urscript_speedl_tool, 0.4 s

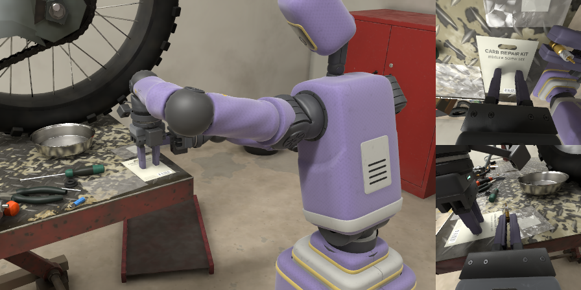R -152 415 984, -89 0 -45, -45 0 89, 5. L -147 434 910, 0 100 1, 82 0 57, 22. Camera 447, 1 39 92, 100 -2 0

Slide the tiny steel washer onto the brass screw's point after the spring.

speedl(in_tool([0.000, 0.000, 0.000, 0.00, 0.00, 0.00]), a=5) # right
rq_move(238) # right
speedl(in_tool([0.001, 0.016, 0.000, -0.01, 0.00, 0.00]), a=5) # left
rq_move(122) # left
